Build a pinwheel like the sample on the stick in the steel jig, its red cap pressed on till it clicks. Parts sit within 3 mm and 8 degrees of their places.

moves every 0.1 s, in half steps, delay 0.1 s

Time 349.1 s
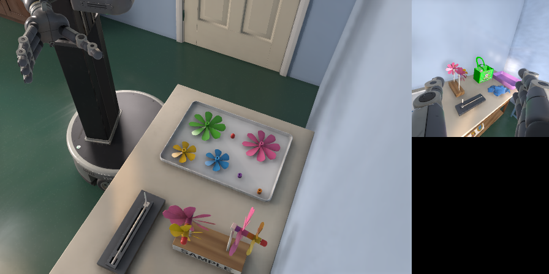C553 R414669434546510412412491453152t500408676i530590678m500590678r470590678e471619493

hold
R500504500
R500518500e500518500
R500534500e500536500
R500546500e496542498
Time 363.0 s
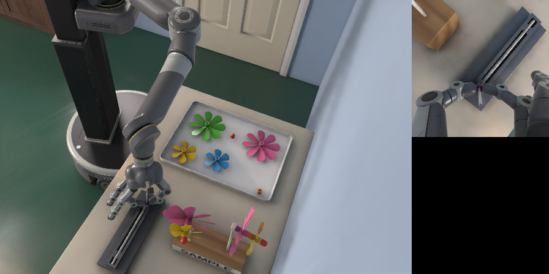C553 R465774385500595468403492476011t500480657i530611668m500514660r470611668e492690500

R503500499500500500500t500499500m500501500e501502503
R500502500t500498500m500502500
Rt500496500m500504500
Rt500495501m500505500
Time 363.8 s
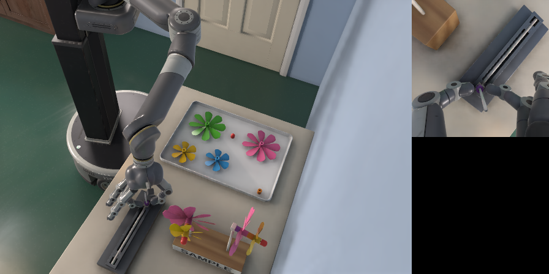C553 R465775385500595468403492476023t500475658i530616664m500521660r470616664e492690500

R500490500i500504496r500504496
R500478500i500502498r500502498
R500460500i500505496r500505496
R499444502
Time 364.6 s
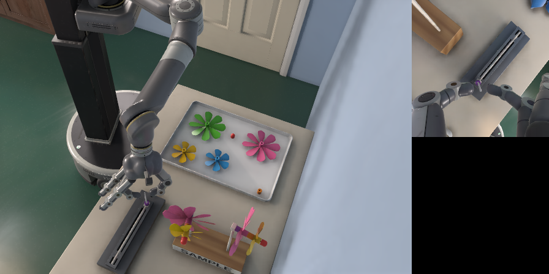C553 R465756385500595468403492476024t500475658i530625657m500522660r470625657e493678501

R500466500e498480499
R500478500e500494500
Re500496500
hold
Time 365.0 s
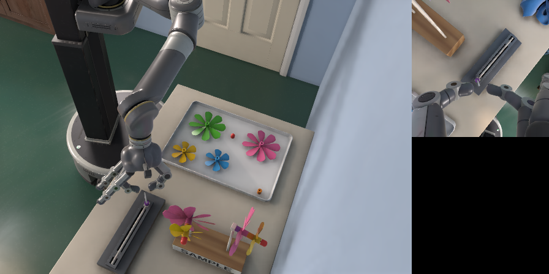C553 R465749385500595468403492476024t500475658i530625657m500522660r470625657e493676502

R500500500
hold
hold
hold
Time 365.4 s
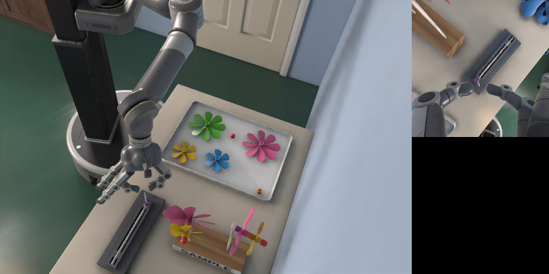C553 R465749385500595468403492476024t500475658i530625657m500522660r470625657e493675501

Rt500497504m500504503
Rt500483515m500519514
Rt500457521m500544520
Rt500442515m500559514
Rt500449505m500544505
Rt500471498m500526498
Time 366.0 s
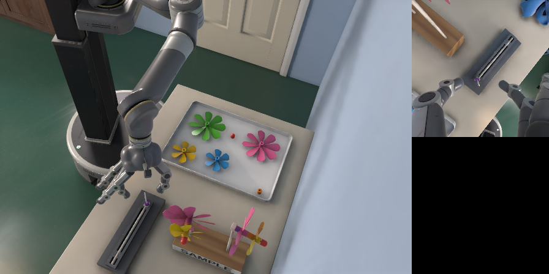C553 R465749385500595468403492476099t500440679i530625657m500562680r470625657e493675501

Rt500485497m500511498
Rt500494498
Rt500497499m500501499
R503494504t500508499m500490500
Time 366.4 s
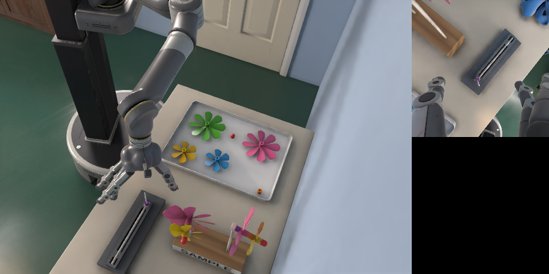C553 R465749385500595468403492476152t500409677i530625657m500590678r470625657e493675501

R508486506498498499500t500511499m500488500
R527484517496494498500t500510499m500489500
R548488534495492497500t500509499m500490499
R567494547493488497500t500508500m500489500e544500562
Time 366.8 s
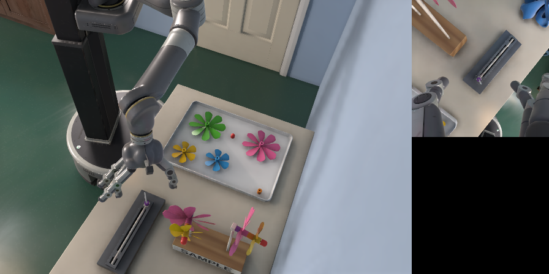C553 R467747387501594467404492474136t500419676i530625657m500578679r470625657e495674504

R578502554492486498500t500507500m500489500e546502572
R582510556490486498500t500507500m500488500e544504576
R586514558491484496500t500507500m500489500e540506576
R584514557489482495500t500507500m500489500e534502578
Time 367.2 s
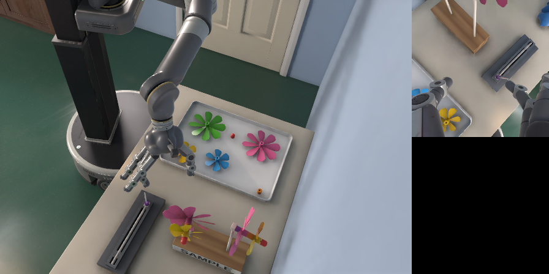C553 R484748398507592461407492465114t500427676i530625657m500565678r470625657e504674520

R582518556490482493500t500508500m500488500e530508578
R581518558490482493500t500509500m500488500e525512574
R581520558490480493500t500509500m500488500e522512572
R582522556490480493500t500509500m500488500e517516568
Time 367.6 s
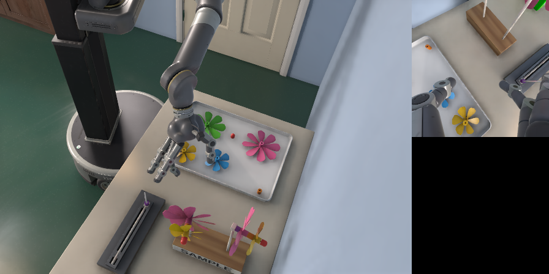C553 R502751410517588456412493453092t500435676i530625657m500551678r470625657e511675537

R580522555490482493500t500509500m500488500e514520569
R580522555491482491500t500510500m500488500
R580522555489480490500t500510500m500488500
R580524555489480490500t500511500m500487500
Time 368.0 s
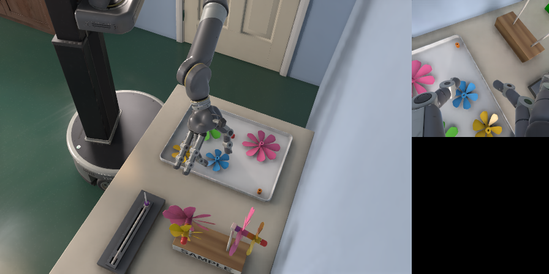C553 R521756423528583452420494441068t500445676i530625657m500537678r470625657e514679552

R582524556492482489500t500511500m500489500
R580524555493482490500t500512500m500494500e500536553
R580526555493482490500t500512500m500497500
R581526553492484489500t500513500
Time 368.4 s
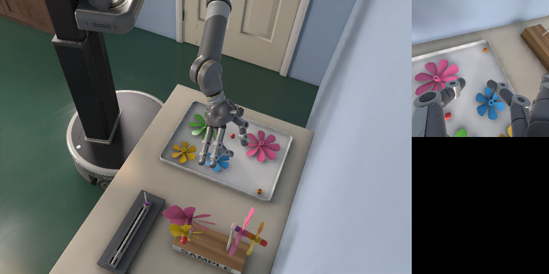C553 R539761435541578452428494430043t500457677i530625657m500524678r470625657e515685564

R579526552493486490500t500513499
R570526548494488493500t500502499m500498499
R560522541496490494500t500507498i500497503m500488496r500497503
R544518529498492495500t500505500i500500499m500499500r500500499
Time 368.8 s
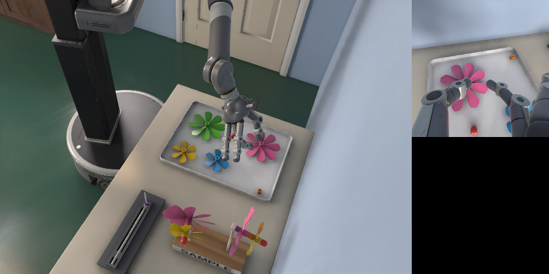C553 R556766446551572453436495423030t500469676i530625657m500523678r470625657e514691574

R525514516t500505500m500502501e496522514
R512510508t500504501i500501499m500506502r500501499e497516512
Rt500502500i500505496r500505496e499506502
Ri500505496r500505496
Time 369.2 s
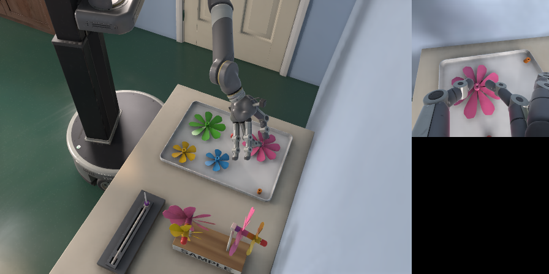C553 R563770451554571454439495421024t500474676i530621660m500521678r470621660e513695577

Ri500503497r500503497
R500500500
hold
hold
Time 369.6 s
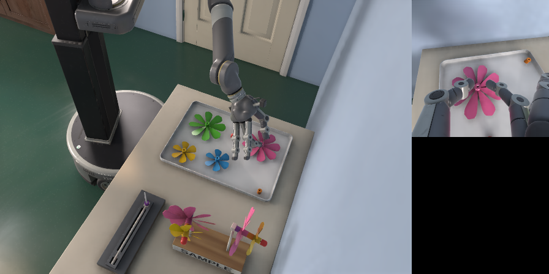C553 R563770451554571454439496421024t500475676i530623658m500522678r470623658e513695577

R501502503i500503497r500503497
R503506504
R503510504
R501510503i500504496r500504496
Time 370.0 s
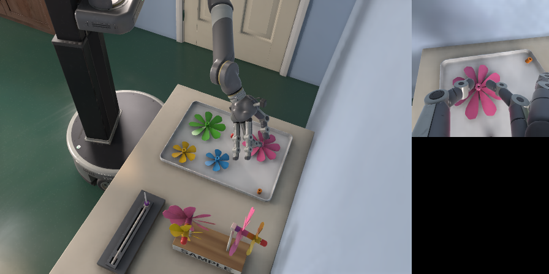C553 R564771452554571454439496421024t500475676i530622659m500522678r470622660e513695577

R499510502
R500510500
R500512500
R500512500
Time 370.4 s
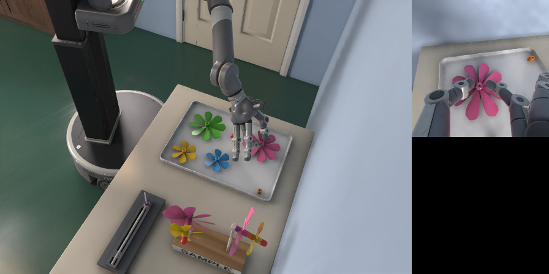C553 R564773452554571454439496421024t500475676i530622659m500522678r470622659e513696577

R500510500
R498510499
Rt500505500i500503498m500495500r500503497
hold
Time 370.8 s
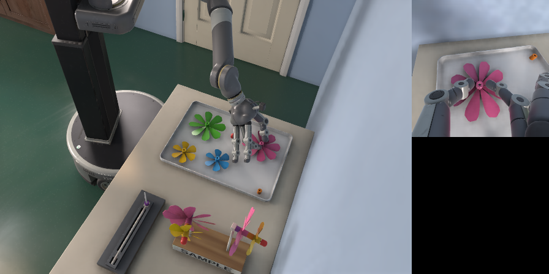C553 R564775452554571454439496421023t500475676i530623659m500522678r470622659e513698577

Rm500495500
R500502500t500505500m500495500r500503497
Rt500505500m500495500
Rt500500501m500495500
